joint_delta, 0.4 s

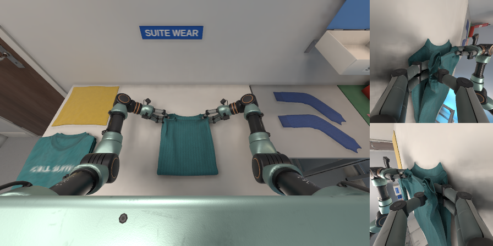R joints 26 8 60 64 -91 85, 553 -107 836, 0 84 -54, 1 -54 -84, 1, tips 0 -8 143, 12 9 145, -12 11 146. L joints 27 7 60 63 -91 84, 555 99 837, 0 -84 -54, -2 -54 84, 0, tips 0 8 143, 12 -8 145, -12 -10 146. Torso joints 733. Base. Head 0 58. Camera 123 0 1480, 53 0 -85, 0 -100 0

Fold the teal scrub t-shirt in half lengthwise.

R503499490500506504499t500510495i500491496m500489495 L505499486499502504500t500489495i500509496m500510495
